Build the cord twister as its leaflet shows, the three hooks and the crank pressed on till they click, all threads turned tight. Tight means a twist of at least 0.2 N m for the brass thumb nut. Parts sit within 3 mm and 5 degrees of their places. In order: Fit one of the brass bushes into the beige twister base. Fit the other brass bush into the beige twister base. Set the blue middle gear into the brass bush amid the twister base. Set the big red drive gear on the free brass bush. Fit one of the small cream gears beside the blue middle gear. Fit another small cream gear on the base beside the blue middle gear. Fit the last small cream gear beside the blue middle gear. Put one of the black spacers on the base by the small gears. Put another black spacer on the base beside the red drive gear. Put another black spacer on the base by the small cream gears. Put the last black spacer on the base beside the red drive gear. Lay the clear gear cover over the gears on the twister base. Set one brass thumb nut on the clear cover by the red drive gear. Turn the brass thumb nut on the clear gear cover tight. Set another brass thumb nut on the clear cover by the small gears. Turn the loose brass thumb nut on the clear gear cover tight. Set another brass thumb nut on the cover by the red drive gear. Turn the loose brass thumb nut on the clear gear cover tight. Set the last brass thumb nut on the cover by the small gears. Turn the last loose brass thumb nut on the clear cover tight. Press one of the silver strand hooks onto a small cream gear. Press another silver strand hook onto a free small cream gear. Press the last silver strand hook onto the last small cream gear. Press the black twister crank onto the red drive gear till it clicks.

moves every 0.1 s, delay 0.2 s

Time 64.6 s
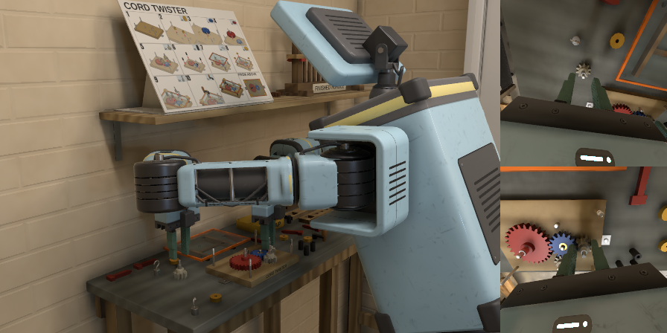C512 R512628582500600500544500590031e568562633 L453622553499600500563501578031e459557477

R500488500 L500513500
R501477500500499500500e500484502 L501524500
R505475502500497500500 L500524500
R511478505500493500500 L500518500500500500469
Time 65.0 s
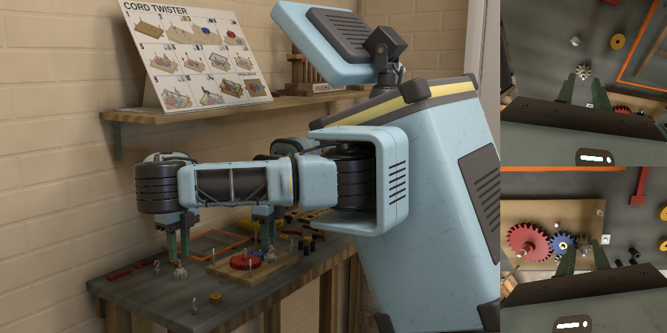C512 R512626582500600500544500590031e568560633 L453624553499600500563501578031e459558477

R524485511500487500500 L500509500
R536492516500480500494
R544499519500474500500
R546504519500471499500
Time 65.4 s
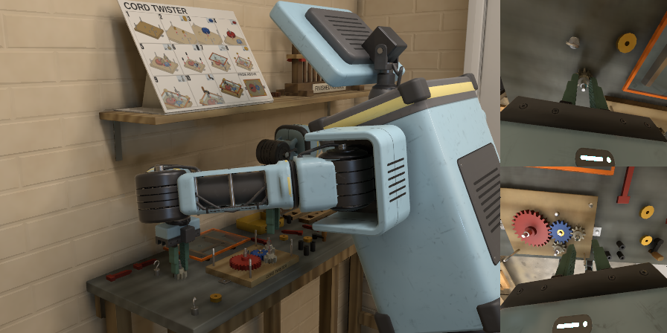C512 R518617584500600500533500594031e572554637 L453632553500600499563501578020e460562478

R543508518500473499500
R537511516499478499500
R526515511500485500500
R515516506500491500500
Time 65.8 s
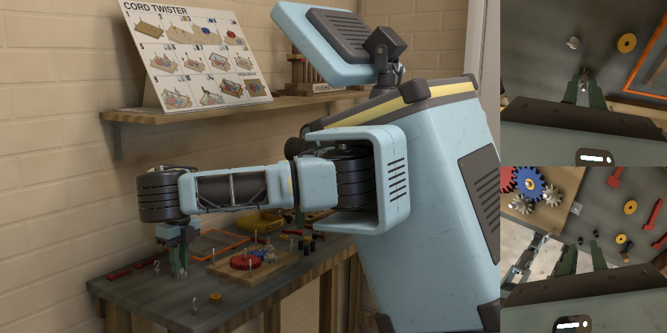C512 R537617592500600500493500600025e590555647 L453632553499600499563501578019e460562478

R506510503500495499500 L500501500
Re500497500
hold
hold
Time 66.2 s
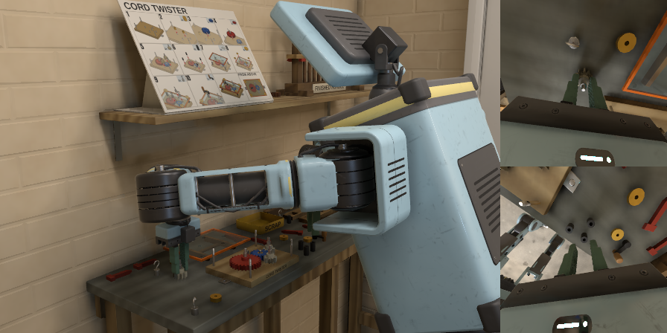C512 R545623596500600499476501597025e599557649 L453632553499600499563501578019e460562478

L500488500
L501475501500499500500
L504465503500498500500e499481500
L510463506500496500500e499480504
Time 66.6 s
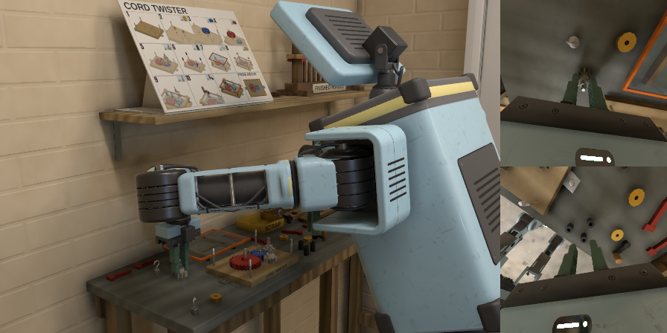C512 R545623596500600499476501597025e599557649 L454630553499600499563501578019e460561478

L520469511500495500500e500485509
L528480516499494499500e502491516
L537487522500493500500e504494524
L546494526500492500500e506497530
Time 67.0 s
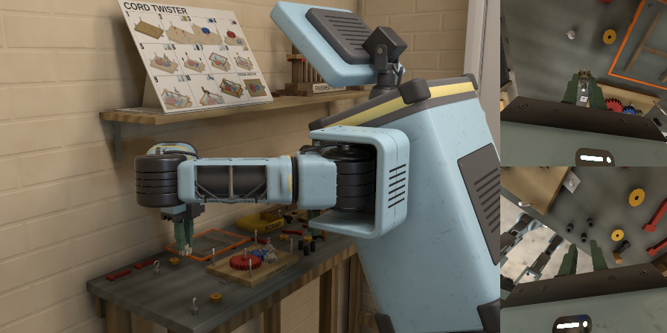C512 R545623596500600499476501597025e598557649 L458616556499600500558501581019e459554480

L551499528500491500500e508500534
L551500528500490500500e511501537
L547505526500491499500e512503535
L540511523501493499500
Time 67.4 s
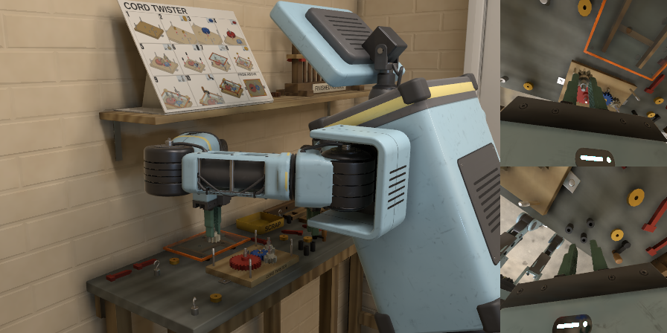C512 R545623596500600500476501597025e598557649 L477612567499600499548501588019e462552492

L529519516501495500500
L517522509500497500500
L507519504
L502514501
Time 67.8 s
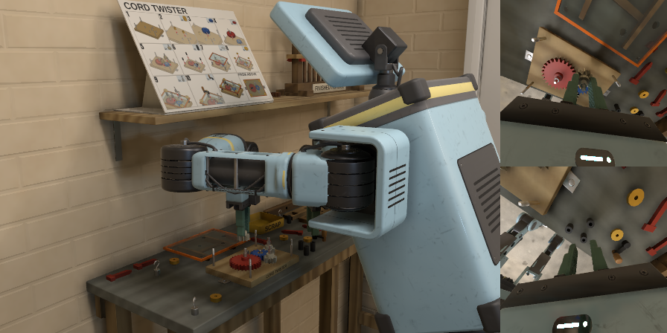C512 R545623596500600500476500597025e598557649 L495617577499600500538501593019e467555506

L499511500
L500510500
L500506500
hold
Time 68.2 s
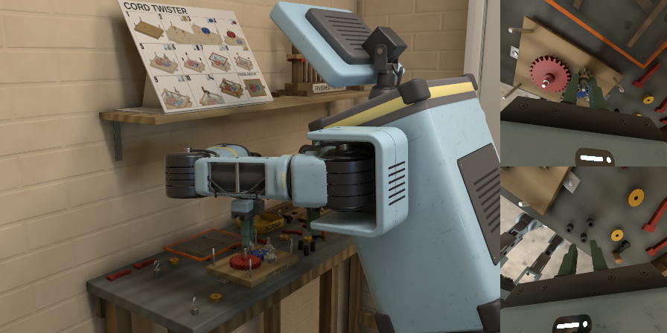C512 R545623596500600500476500597025e598557649 L496624578500600499537501593019e468559508

hold
L500504500
L500508500
L500506500
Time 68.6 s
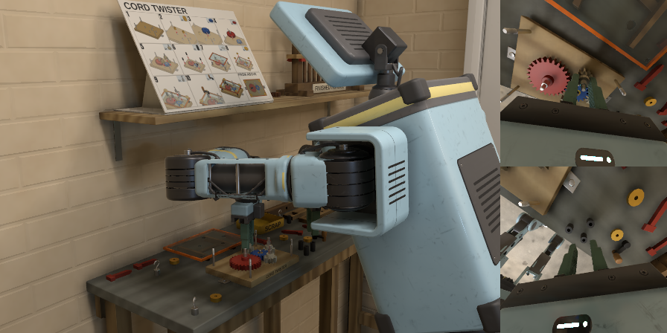C512 R545623596500600500476501597025e598557649 L496626578500600499537501593019e468560508

L500502500
hold
hold
L500501500500500500512
hold
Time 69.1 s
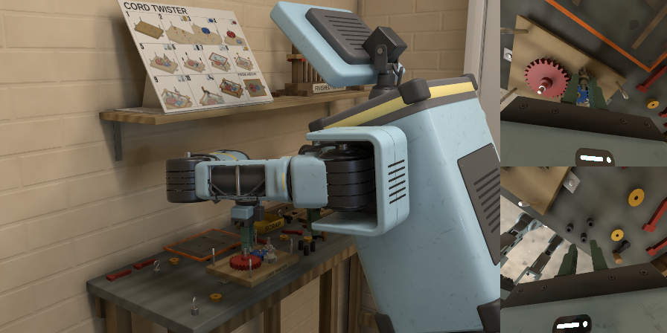C512 R545623596500600500476501597025e598557649 L496628578500600499537501593019e468561508

hold
hold
R500505500 L500494500
R500512500 L500483500e499488500
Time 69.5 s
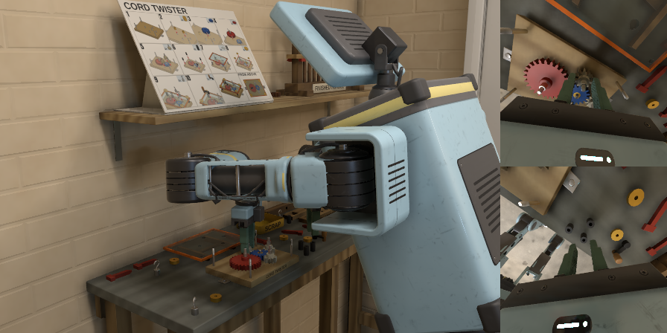C512 R545623596500600499476501597025e598557649 L496628578500600499537501593031e468562508

R500518500 L500476499500501500500e498484498
R500522500 L500475495500504500500e497485495
R500521500 L500479487500511500500
R500513500 L501485477500518500500
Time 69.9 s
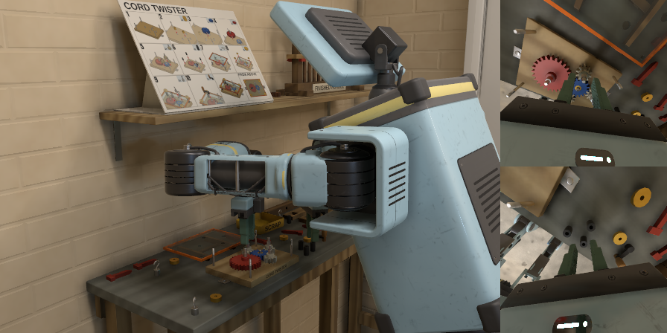C512 R545629596500600499476501597025e598559649 L496620578500600500538500592031e468557508

R500507500500500500475 L502492469500524500494
L501496465500530500500
L501498463500533500500
L502499463499534500500e491496470
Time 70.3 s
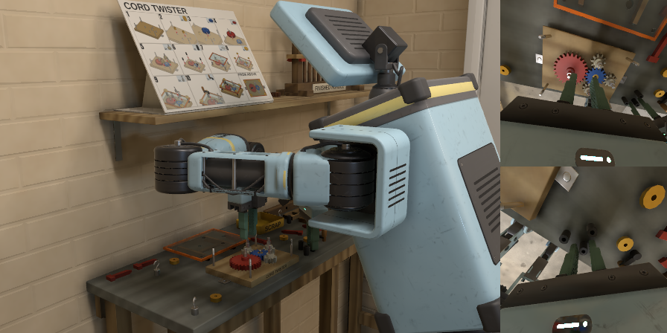C512 R545634596500600499476501597015e598563649 L497615567499600500564500576025e464554500

L502500463499533500500e493495471
L502500462500532500500
L502501465500527500500
L501501471499518500500
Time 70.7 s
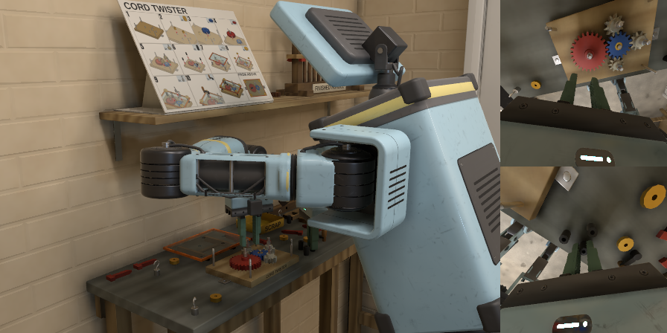C512 R545634596500600499476501597013e598563649 L498614550499600500594501535025e460552486

L501500482499510499500
R500500500 L500500493
hold
L500500500
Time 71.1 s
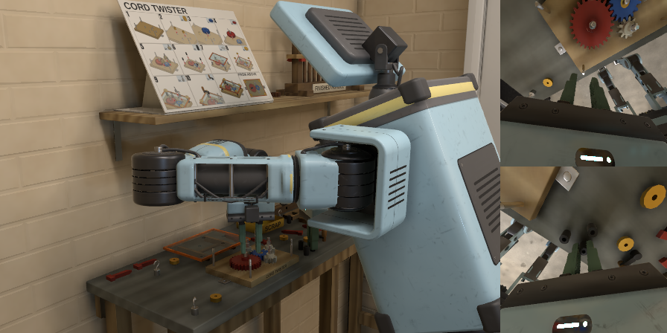C512 R545634596500600499476501597013e598563649 L499614540500600500599500511025e459553475

hold
R500494500
R500483500
R499472499
R497466497
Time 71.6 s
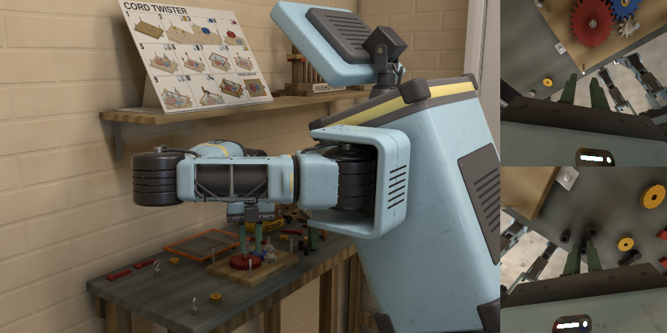C512 R545633596500600499476501597013e598562649 L499614539500600500599500512025e459553474

R494466492
R490471488
R485477483e476485492
R480482477
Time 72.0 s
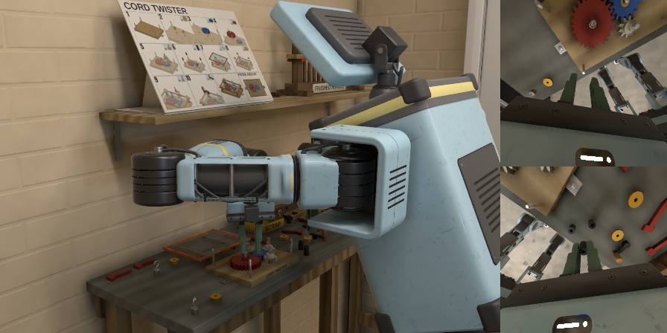C512 R544620594500600499476501597013e596555649 L499614540500600500599500512025e459553474

R476488472 L500500500
R473494470
R476501473
R484510481
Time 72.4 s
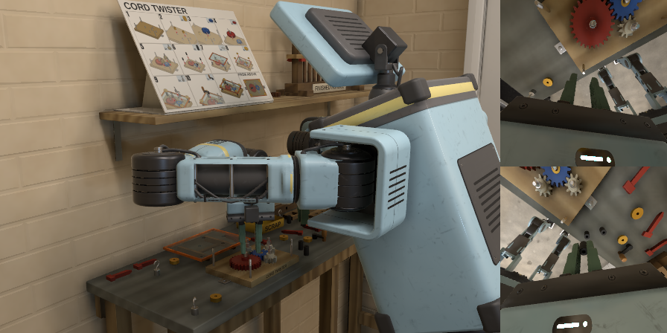C512 R535612584501600500476500597013e583551644 L499614540500600500599500512025e459553474

R492514490
R497512497
R499511500
R500511500
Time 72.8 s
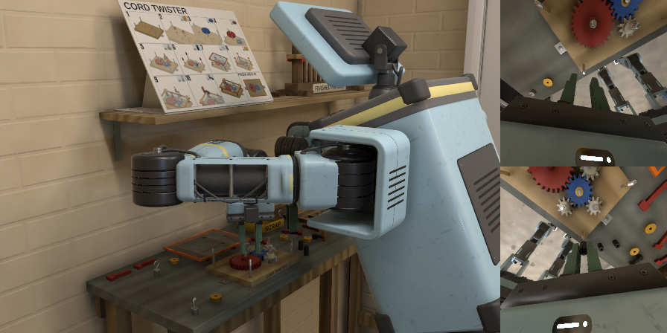C512 R528615576501600500476500597013e573553637 L499614540500600500599500512025e459553474

R500508500
hold
hold
hold
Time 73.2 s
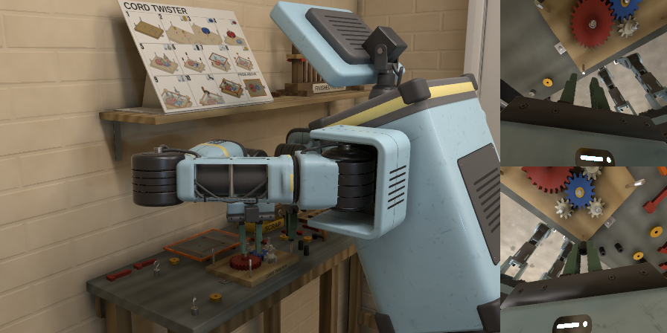C512 R528619576500600500476501597013e573556637 L499614540500600500599500512025e459553474

hold
R500509500
R500516500
R500511500
R500503500
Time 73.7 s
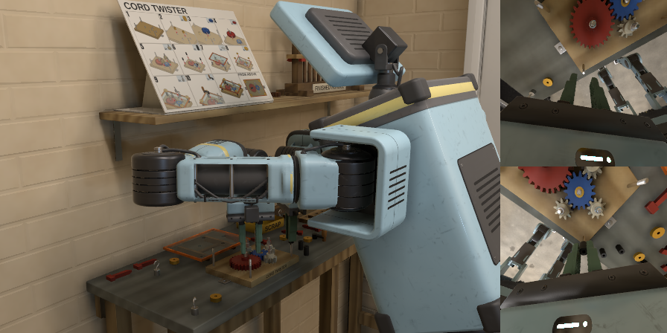C512 R528622576500600500476501597013e573556637 L499614540500600500599500512025e459553474

hold
hold
R500507500
R500513500
R500516500e500505499
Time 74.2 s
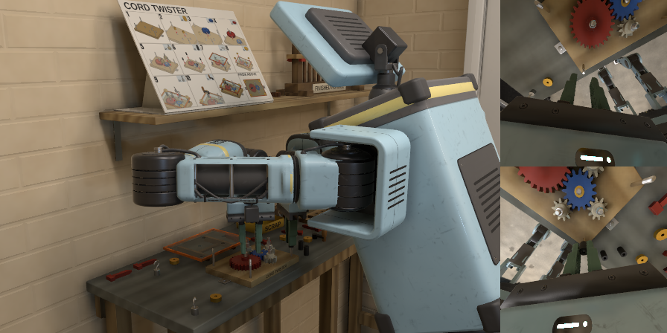C512 R528624576500600500476500597013e572558637 L499614540500600500599500512025e459553474

R499514500
R500508500
R500503500
hold
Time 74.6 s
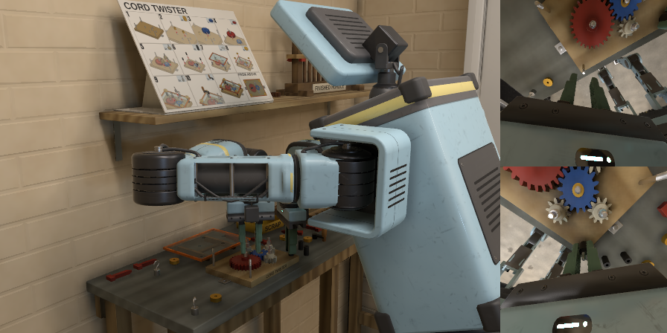C512 R528630576500600500476501597013e572561636 L499614540500600500599500512025e459552474

hold
R500501500500500500512
hold
hold
hold
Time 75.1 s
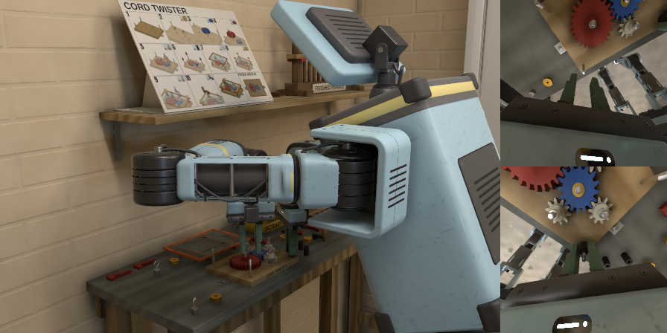C512 R528630575500600499476501597024e572561636 L499614540500600500599500512025e459553474

R500493500
R500481500
R500472502500502500500
R500468505500503500500
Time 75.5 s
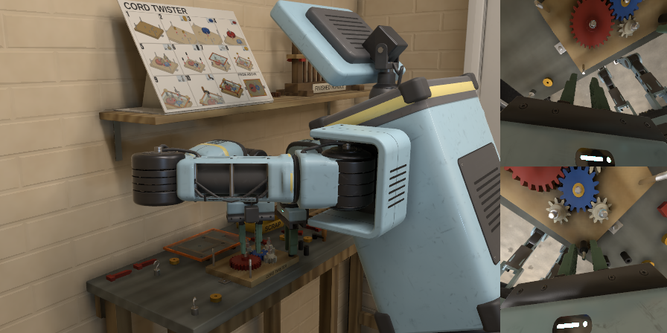C512 R528628576500600500476501597025e572561636 L499614540500600500599500512025e459553474

R501473517500507500500
R502482536500514500500
R504492549500521500500 L505500506500499500500
R504498553500525500500 L513501516500496501500
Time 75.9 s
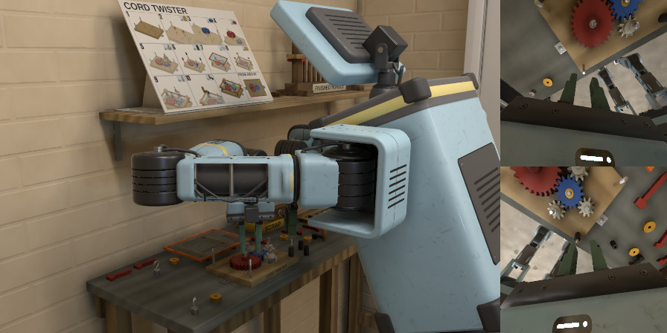C512 R528616581500600500485500599025e575554639 L499614539500600500599500512025e459553474

R504501553500528500500 L523501528500490501500
R504502553500530500500e531498512 L532501539500484500500e511501555
R504502552500531500500 L537502546500479500500e517501562
R504501551500531500500 L538502547500477500500e522502560
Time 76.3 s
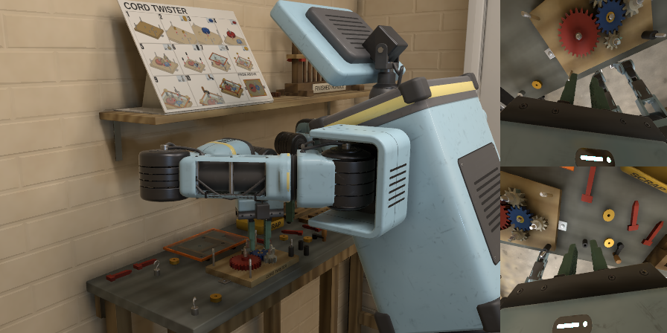C512 R529615604500600499524501597025e591553647 L506615549499600500597501522025e460553484

R503501550500531500500 L538501546500476500500e527503556
R503502550501530500500 L538501546501475500500e530504552
R504502551501530500500 L537504546501476500500e533506548
R504502553500529500500 L536508544501479500500e535508543
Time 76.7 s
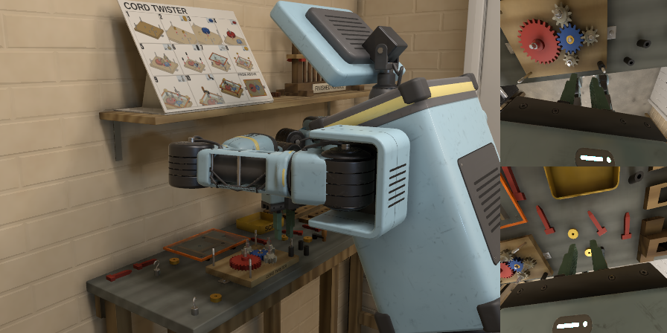C512 R530615627500600499566501575025e602553650 L522615570499600499584501555025e469554511

R503503553500527500500 L530512536501484500500e531509533
R504508552501525500500 L519518523501490500500e521511520
R503513543501520500500 L508516511501494500500e510509508
R502517528500513500500
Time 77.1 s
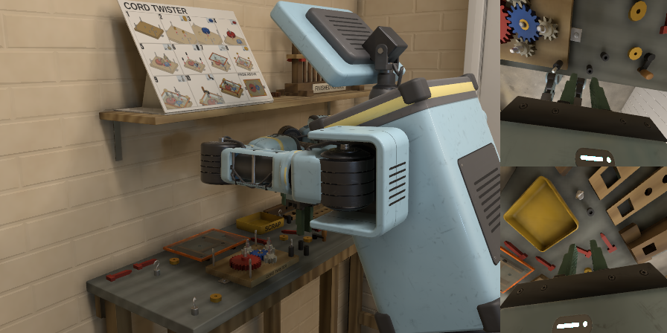C512 R532617650500600499592500540025e607553651 L537620587499600499565501576025e484557530

R500515513501506500500 L499501501
R500508504501502500500
hold
L500500500
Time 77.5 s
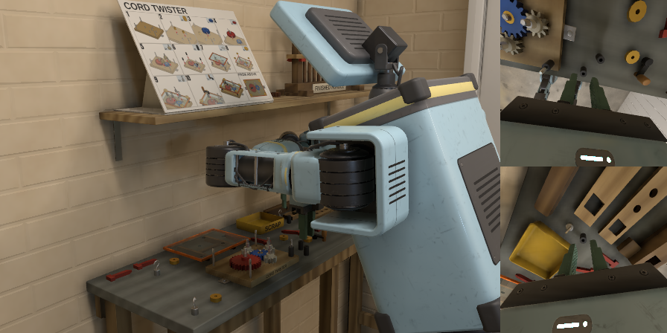C512 R533623661500600500597500524025e607556651 L538623589499600500562501578025e487559532

R500500500
L500505500
L500512500
L500518500
L500522500
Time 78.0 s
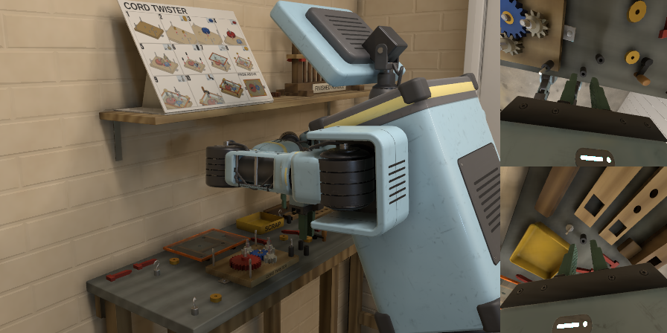C512 R533623661500600500597500523025e608556651 L538624589499600500562500578025e487560532

L500520500
L500514499
L500507500
hold
